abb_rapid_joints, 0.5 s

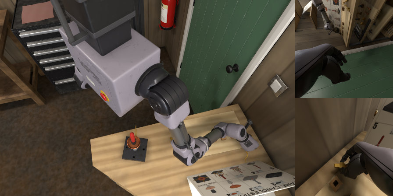R joints -2 22 72 -18 -46 124, 462 -538 43, 58 8 -81, -8 -99 -15, 2, tips 12 35 123, 22 59 125, 5 44 65, -12 41 58, -27 39 53. L joints -19 11 123 60 -58 -122, 416 173 170, 83 -14 -54, 16 99 -1, 33, tips 15 -23 124, 23 -70 125, 5 -70 125, -11 -40 66, -27 -38 59. Torso joints 644. Base. Camera -207 -407 1100, 34 39 -85, 73 -68 -1
T_ROB_R: MoveAbsJ [-2.2,22.2,71.9,-17.7,-46.1,124.3], vmax, fine, tool0;
T_ROB_R: g_MoveTo 1.6;
T_ROB_R: Set_thumb [12.5,34.9,123.3];
T_ROB_R: Set_index [21.5,59.3,124.7];
T_ROB_R: Set_middle [5.0,43.7,65.1];
T_ROB_R: Set_ring [-11.6,41.3,57.5];
T_ROB_R: Set_little [-27.4,38.5,53.1];
T_ROB_L: MoveAbsJ [-19.3,11.4,123.5,59.7,-58.0,-121.9], vmax, fine, tool0;
T_ROB_L: g_MoveTo 32.9;
T_ROB_L: Set_thumb [14.6,-22.5,124.2];
T_ROB_L: Set_index [22.6,-70.4,125.1];
T_ROB_L: Set_middle [5.0,-70.5,124.8];
T_ROB_L: Set_ring [-11.3,-39.9,65.6];
T_ROB_L: Set_little [-27.1,-37.9,59.4];
Set_torso [643.7];
Set_base [0.0,0.0,0.0];

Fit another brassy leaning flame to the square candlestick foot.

T_ROB_R: MoveAbsJ [-2.9,22.7,74.1,-16.7,-47.7,123.6], vmax, fine, tool0;
T_ROB_R: g_MoveTo 0.0;
T_ROB_R: Set_thumb [19.5,55.9,115.3];
T_ROB_R: Set_index [19.6,39.4,115.5];
T_ROB_R: Set_middle [5.0,44.8,62.5];
T_ROB_R: Set_ring [-11.6,42.6,55.9];
T_ROB_R: Set_little [-27.3,39.3,51.4];
T_ROB_L: g_MoveTo 33.0;
T_ROB_L: Set_thumb [14.7,-21.9,124.2];
T_ROB_L: Set_index [22.9,-70.9,125.1];
T_ROB_L: Set_middle [5.0,-70.9,124.8];
T_ROB_L: Set_ring [-11.4,-39.9,65.7];
T_ROB_L: Set_little [-27.1,-37.9,59.5];
